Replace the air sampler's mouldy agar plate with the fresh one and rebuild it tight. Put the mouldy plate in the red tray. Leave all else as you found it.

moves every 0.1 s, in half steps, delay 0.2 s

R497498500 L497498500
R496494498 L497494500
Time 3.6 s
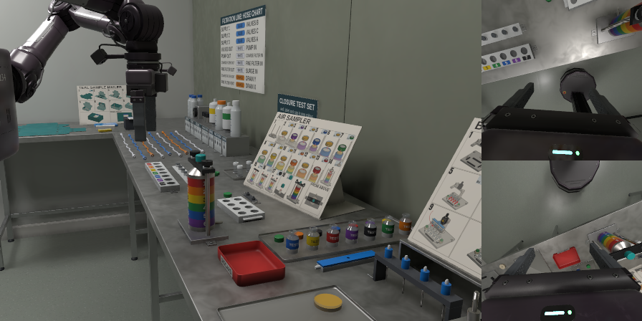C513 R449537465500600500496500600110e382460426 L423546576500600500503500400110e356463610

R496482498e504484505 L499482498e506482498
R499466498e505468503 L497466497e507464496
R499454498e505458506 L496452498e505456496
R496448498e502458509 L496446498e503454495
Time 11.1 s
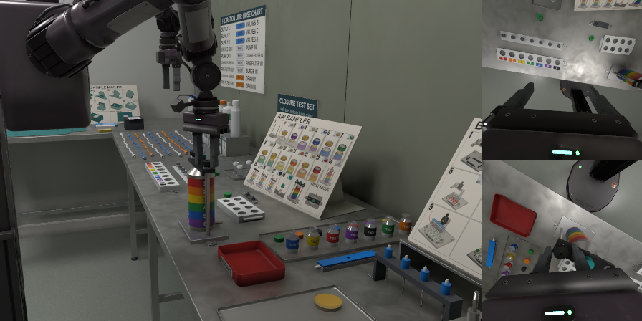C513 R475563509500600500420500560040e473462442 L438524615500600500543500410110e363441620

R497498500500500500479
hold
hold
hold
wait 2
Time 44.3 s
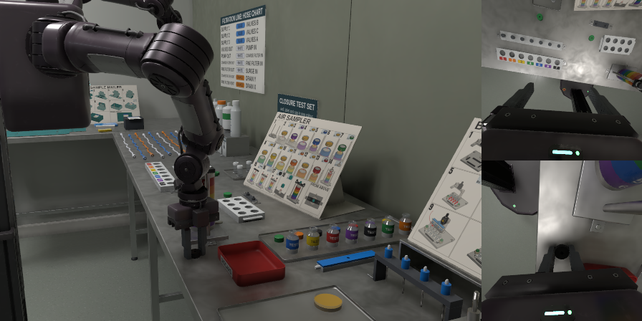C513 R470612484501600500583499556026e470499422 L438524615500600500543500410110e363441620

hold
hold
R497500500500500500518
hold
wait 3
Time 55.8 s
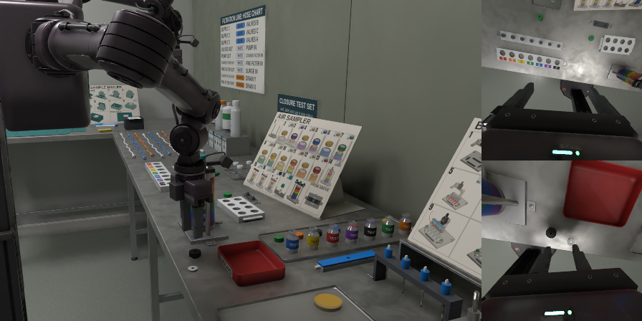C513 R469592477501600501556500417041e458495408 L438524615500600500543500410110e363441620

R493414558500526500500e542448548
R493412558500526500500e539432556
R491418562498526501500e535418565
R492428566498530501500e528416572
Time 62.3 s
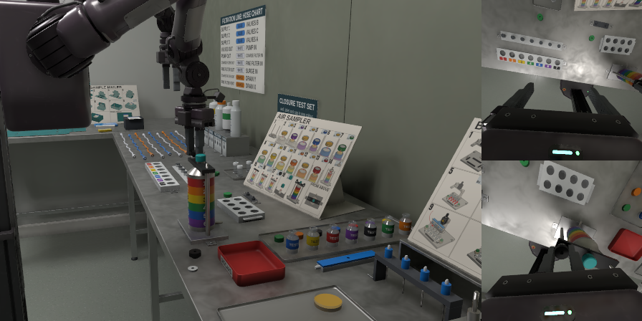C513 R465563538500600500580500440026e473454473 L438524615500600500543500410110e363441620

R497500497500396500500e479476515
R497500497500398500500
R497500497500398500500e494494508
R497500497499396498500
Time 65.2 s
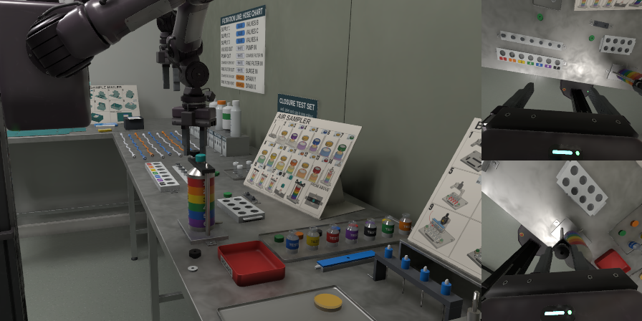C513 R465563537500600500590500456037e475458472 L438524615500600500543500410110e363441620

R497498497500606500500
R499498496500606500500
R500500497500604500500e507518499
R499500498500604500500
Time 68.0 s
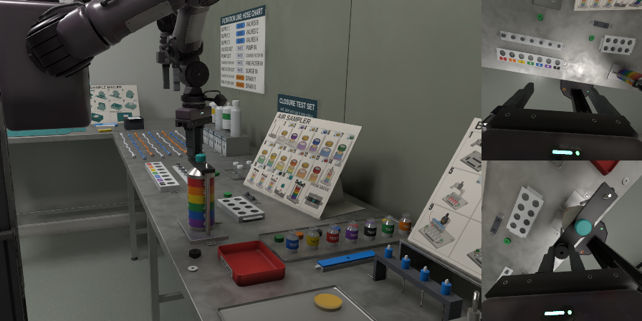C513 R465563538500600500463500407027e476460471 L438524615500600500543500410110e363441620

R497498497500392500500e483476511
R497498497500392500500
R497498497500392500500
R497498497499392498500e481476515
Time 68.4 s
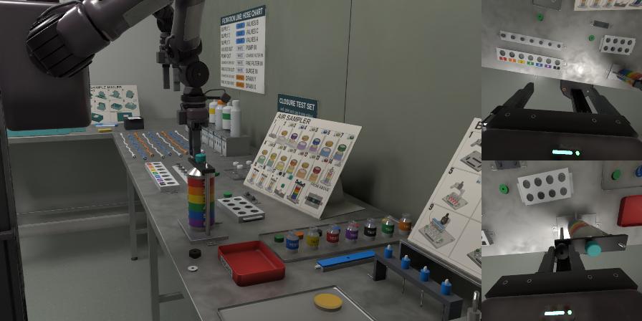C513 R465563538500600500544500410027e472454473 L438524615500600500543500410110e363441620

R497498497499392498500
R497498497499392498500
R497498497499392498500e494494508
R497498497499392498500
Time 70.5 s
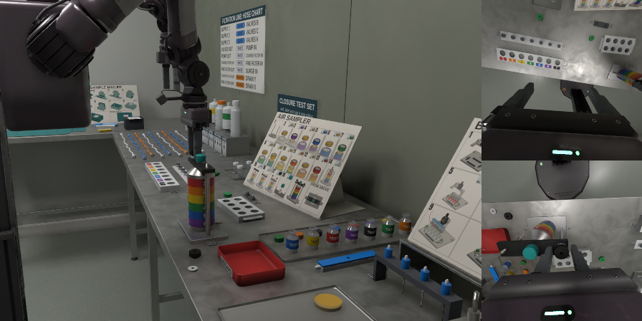C513 R465563538500600500460500592037e464444478 L438524616500600500543500410110e363441620

R500500497500544500500
R500500497500586500500
R499500496500600500500
R497498497500600500500
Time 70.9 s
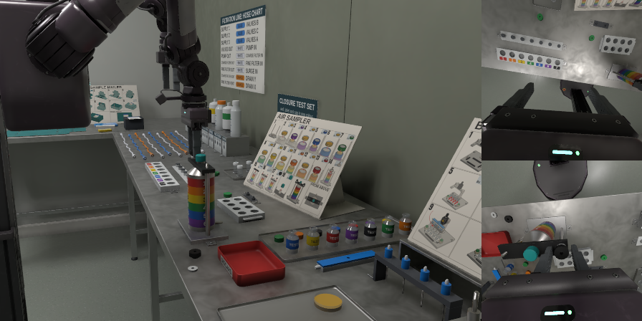C513 R465563538500600500474500596037e465445478 L438524616500600500543500410110e363441620

R499498498502600499500e516520492
R497500497502600499500
R497500497500600500500
R499498498500600500500
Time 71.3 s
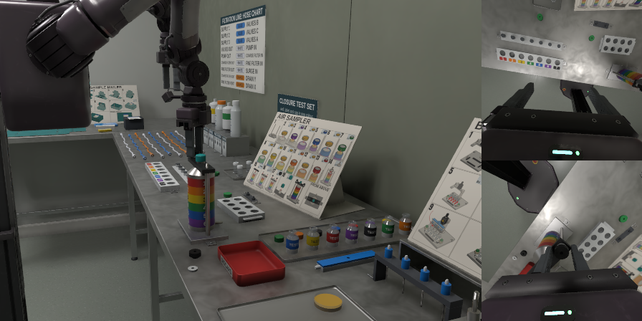C513 R465563538500600500549500587037e469450475 L438524615500600500543500410110e363441620

R499498498500600500500e513520494
R499500496500600500500
R499500496502600499500
R499498498502600499500
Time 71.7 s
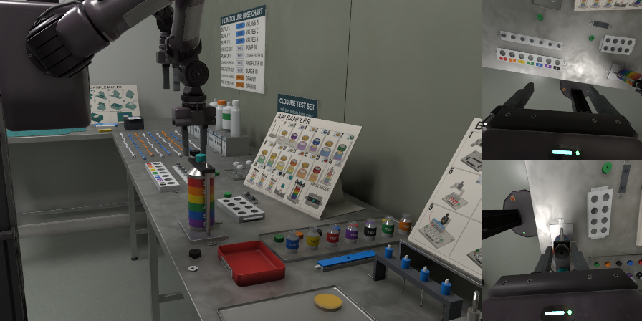C513 R465563538500600500596500528037e473455473 L438524616500600500543500410110e363441620

R499498498500600500500e512520498
R497500497500602500500
R497500497502602499500
R500500497500600500500e511520494
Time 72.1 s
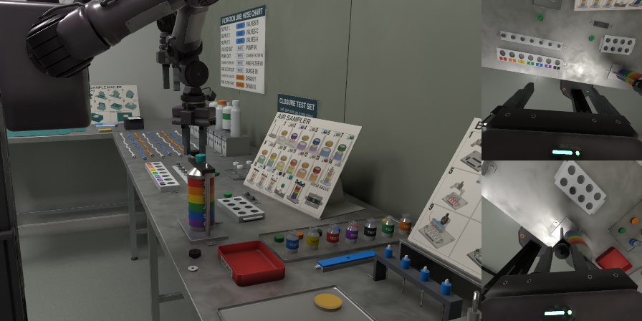C513 R465563538500600500588500453037e476460472 L438524615500600500543500410110e363441620

R497498497501600502500
R497498497502600499500
R499500496500600500500e507518499
R499500498500600500500
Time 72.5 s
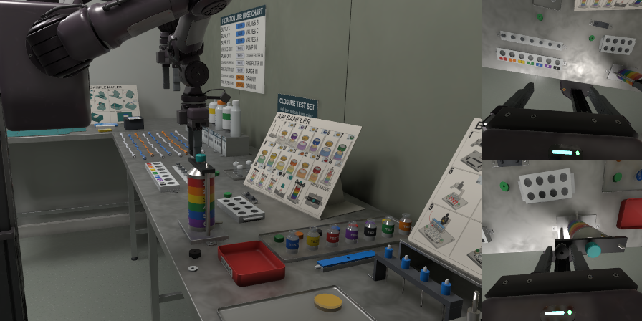C513 R465563538500600500529500404037e478465470 L438524616500600500543500410110e363441620

R499498498500600500500e500500503
R499498498500600500500e498494501
R499498498500600500500
R497500497500600500500e500498503
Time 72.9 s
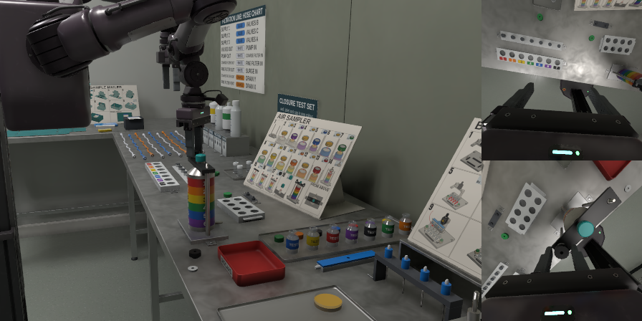C513 R465563538500600500454500411037e479467470 L438524615500600500543500410110e363441620

R499500496500600500500e497492503
R499498498502600499500
R499498498503602500500e500500500
R499500496501602502482e498494501
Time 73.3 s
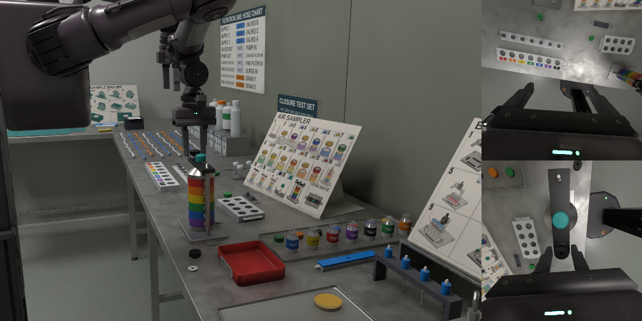C513 R465563537500600500405500469037e479467470 L438524615500600500543500410110e363441620

R497500497500600500500
R499498498500592500500
R499498498500556500500
R499498496500512500500
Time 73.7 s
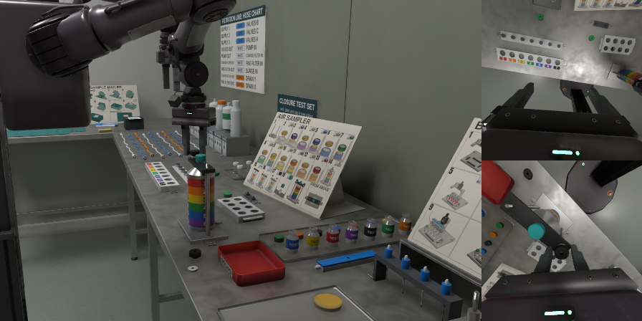C513 R465563538500600500411500545037e479468470 L438524615500600500543500410110e363441620

R497498497500456500500e496488501
R497498497500412500500
R497498497500396500500e491478505
R497498497500392500500
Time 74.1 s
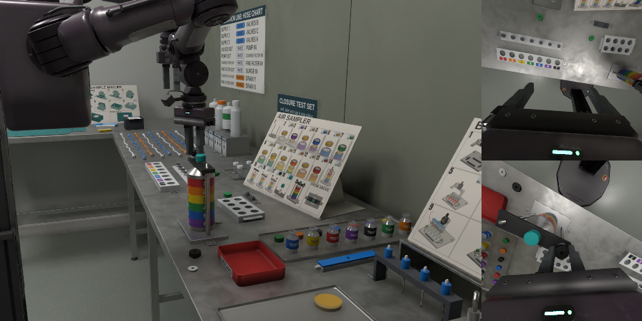C513 R465563538501600500416501554027e479468469 L438524615500600500543500410110e363441620

R497498497500392500500
R497498497500392500500e491478508
R497498497500392500500
R497498497499392498500
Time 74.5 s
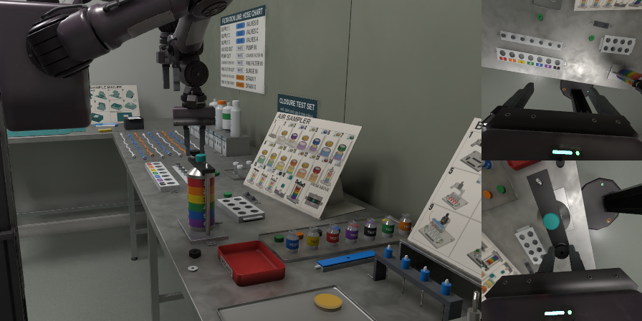C513 R465563538500600500403500475027e478464470 L438524615500600500543500410110e363441620

R497498497499394498500e486476511
R497498497500392500500
R497498497500392500500
R497498497499392498500e486476514
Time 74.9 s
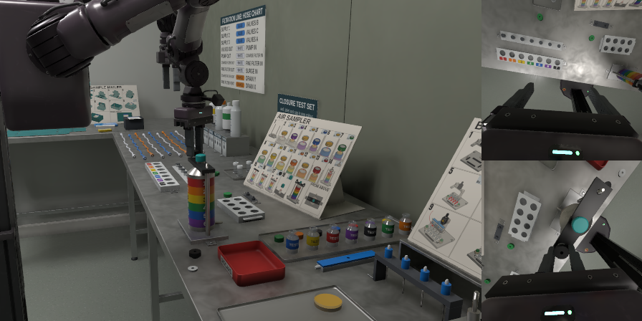C513 R465563538500600500453501412027e475459471 L438524615500600500543500410110e363441620

R497498497499392498500
R499498498499392498500e481476515
R499498498499392498500
R499498498499392498500e481476515
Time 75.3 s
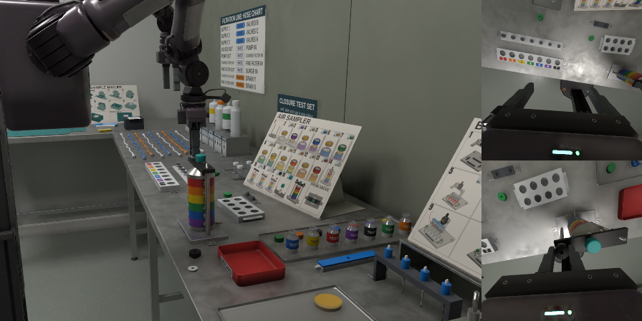C513 R465562538500600501534500406027e472453473 L438524615500600500543500410110e363441620

R499498498499392498500
R499498498499392498500e489486512
R499498498499392498500
R499498498499394498500e499500506
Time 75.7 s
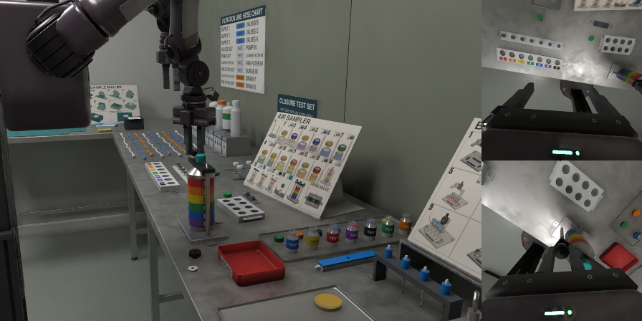C513 R465562538500600500593500462027e468448475 L438524615500600500543500410110e363441620

R497500497500394500500e504506502
R497500497502392499500e506508498
R497500497500392500500
R497500497500392500500e500500503
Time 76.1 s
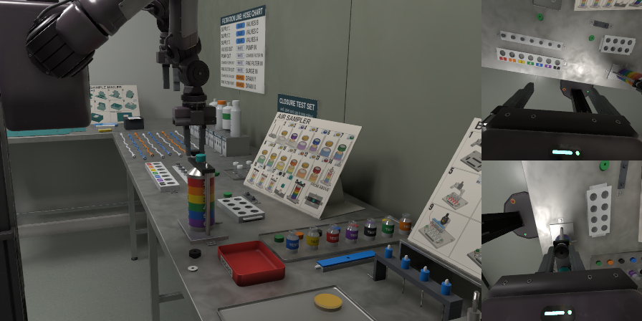C513 R465562537500600500590500543027e467447476 L438524615500600500543500410110e363441620

R497500497500392500500e501502502
R497500497500392500510
R497500497500392500500
R497500497500400500500
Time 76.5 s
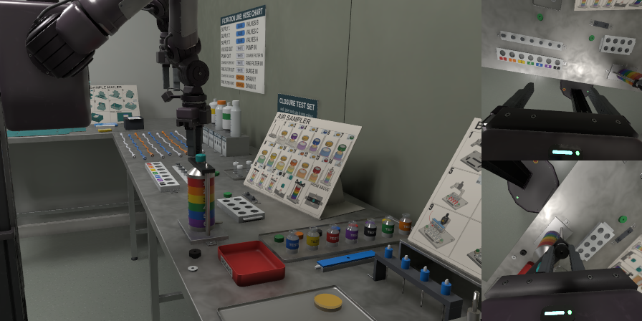C513 R465562538500600500529500596027e467447476 L438524616500600500543500410110e363441620

R497500497500438500500
hold
hold
hold
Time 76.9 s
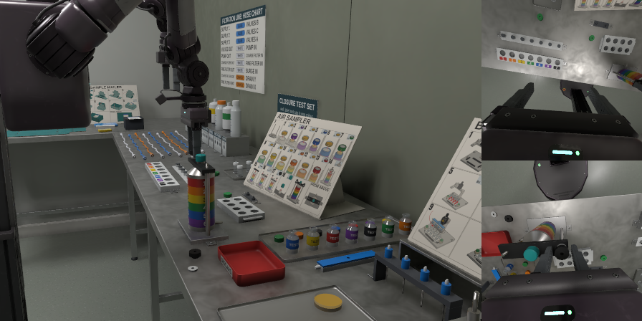C513 R465563537500600500462500592037e463444478 L438524616500600500543500410110e363441620

hold
R499498498
hold
hold
hold
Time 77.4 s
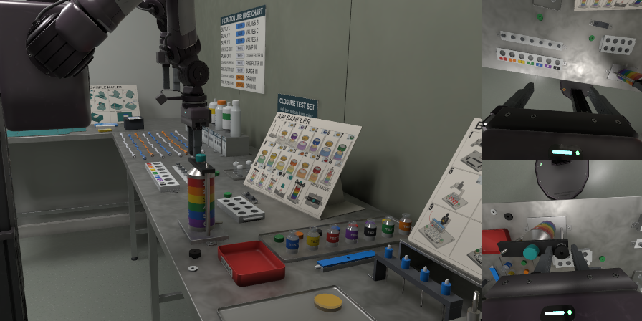C513 R465562538500600500461500592037e463443478 L438524616500600500543500410110e363441620

R497500497500546500500
R497500497500592500500
R500498497500606500500
R500498497500606500500e519522492
R499500496502608499500
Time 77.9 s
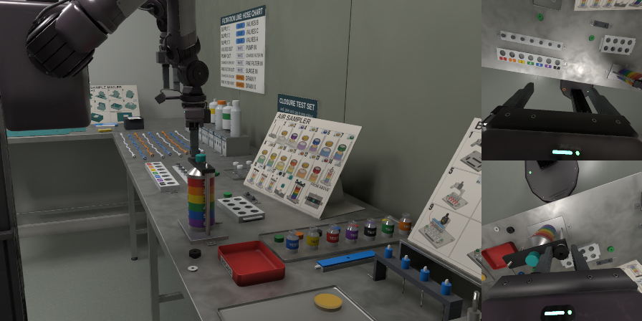C513 R465563538500600500495500600037e466446477 L438524616500600500543500410110e363441620

R497500497502608499500
R497498497501606502500
R499498498500606500500e516522494
R499500498500608500500
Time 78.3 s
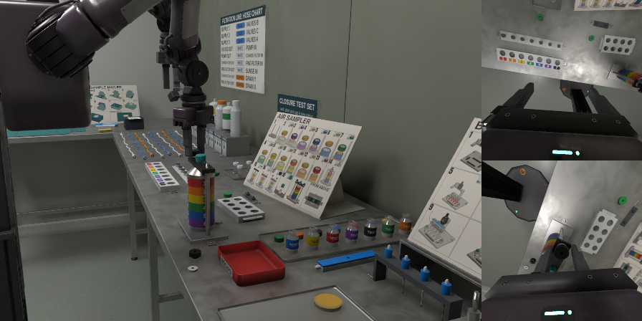C513 R465562538500600500571500571037e470451474 L438524615500600500543500410110e363441620

R497500497500608500500
R499500496500608500500e513522494
R500498497502606499500
R499498498502606499500
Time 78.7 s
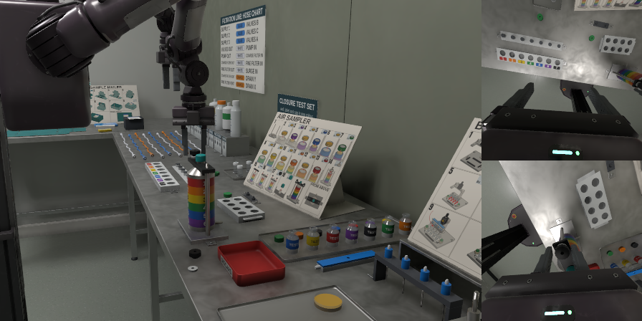C513 R465562538500600500600500495037e474457472 L438524616500600500543500410110e363441620

R497500497500608500500
R497500497500608500500e510522497
R499500498500606500500
R499498498500608500500
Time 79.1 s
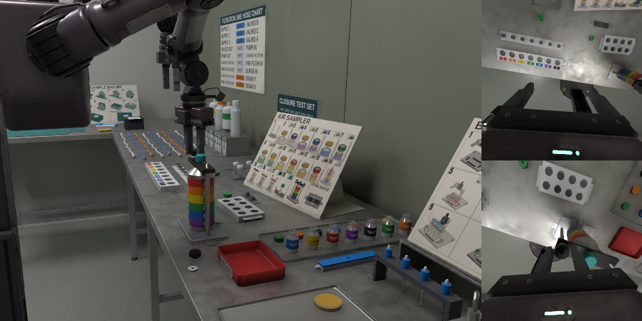C513 R465562538500600500564500423037e477462471 L438524615500600500543500410110e363441620

R497498497500608500500e509520498
R497500497502608499500
R499500498502606499500e500500500
R500498497500606500500e498494501
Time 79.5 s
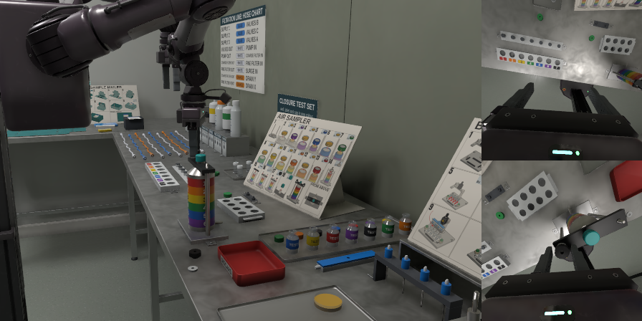C513 R465562538500600500486500401037e479466470 L438524616500600500543500410110e363441620

R497498497500608500500e501502502
R497500497501608502500e498496501
R499498498501608502500
R499498498500606500500e503506500
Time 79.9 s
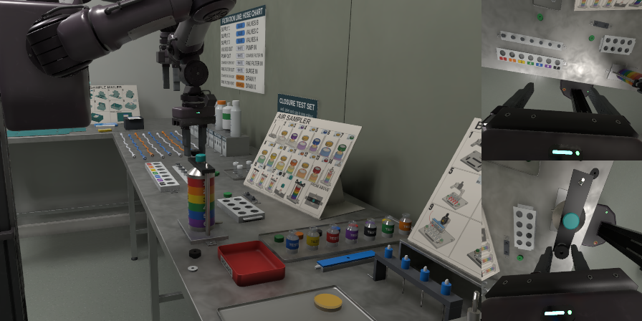C513 R465562538500600500417500444037e479467470 L438524615500600500543500410110e363441620

R499500496500608500482e498496504
R499498498500608500500
R499498498500598500500e504512499
R499500496500560500500
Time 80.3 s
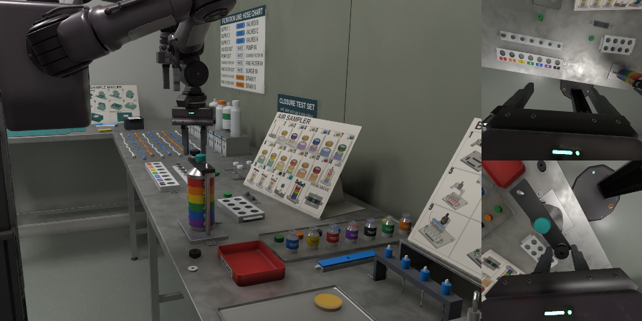C513 R465562537500600500403500524037e479467470 L438524615500600500543500410110e363441620

R497498497500514500500
R497498497500458500500
R497498497500412500500e495484504
R497498497500394500500
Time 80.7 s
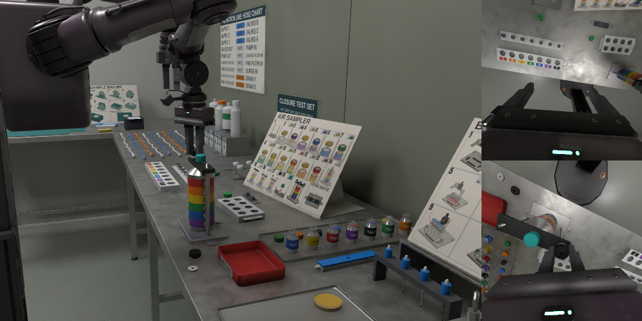C513 R465562538500600500423500564027e479468469 L438524615500600500543500410110e363441620

R497498497500392500490e491478505
R497498497500392500500
R497498497500392500500
R497498497500392500500e489476509
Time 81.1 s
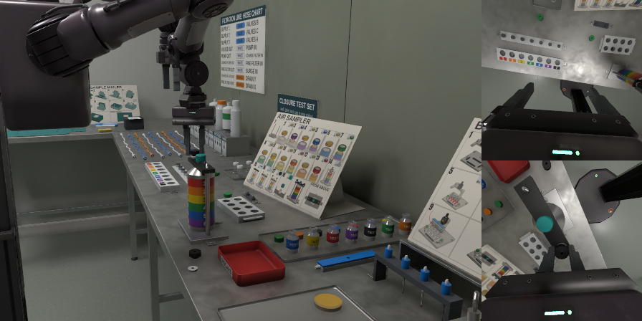C513 R465562538500600500400500495026e478464470 L438524615500600500543500410110e363441620

R497498497500392500500
R497498497500392500500
R497498497500394500500e485478510
R497498497500392500500
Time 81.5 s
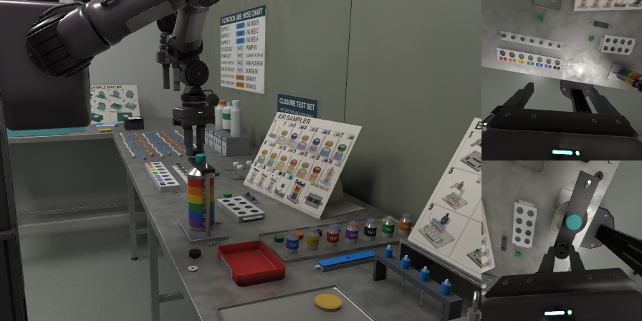C513 R465562538500600500437500423026e476459471 L438524615500600500543500410110e363441620

R497498497499392498500
R497498497499392498500e484476516
R497498497500392500500
R497498497500392500500e481476515
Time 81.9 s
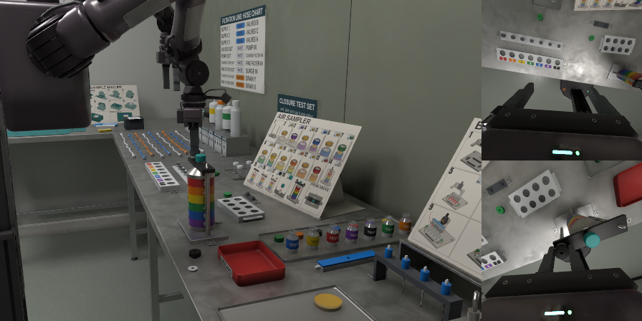C513 R465562538500600500515500401026e472454473 L438524615500600500543500410110e363441620

R497498497499392498500
R497498497499394498500
R497498497500394500500e495496507
R497498497500392500500e498500504
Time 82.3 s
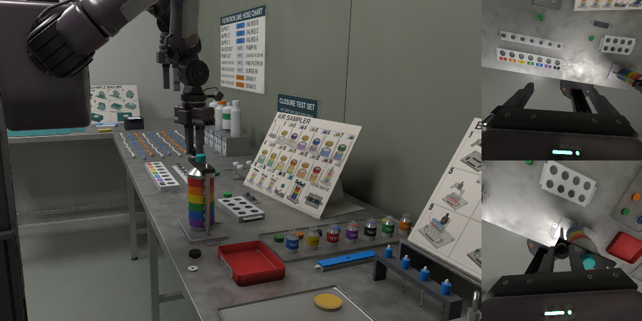C513 R465562538500600500583500445026e468448475 L438524615500600500543500410110e363441620

R497498497499392498500e501504504
R497498497499392498500
R497498497500392500500e503502503
R497500497500392500500e504504502
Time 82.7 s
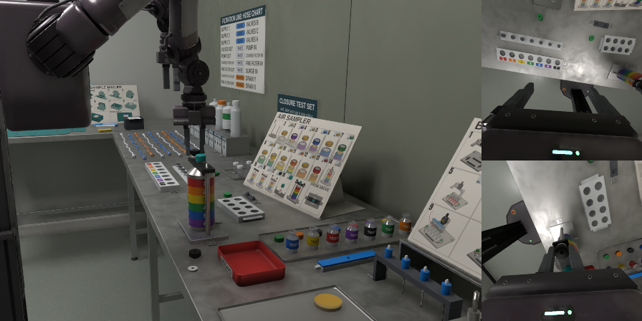C513 R465562538500600500597500524026e467447476 L438524616500600500543500410110e363441620

R497500497500392500500e504506502
R497500497500392500500
R497500497500392500511
R497500497500392500500
